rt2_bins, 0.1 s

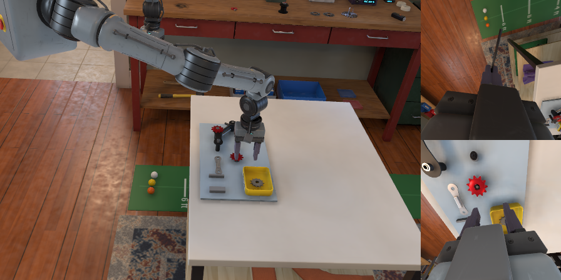R 493 -477 73, 0 0 -100, 81 -59 0, 54. L 568 247 129, 0 0 -100, 47 -88 0, 3. Base. Camera -372 -1293 984, 53 61 -59, 79 -61 7

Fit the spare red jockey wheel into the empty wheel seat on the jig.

0 130 139 126 128 128 128 109 128 128 128 128 128 128 255 128 128 128
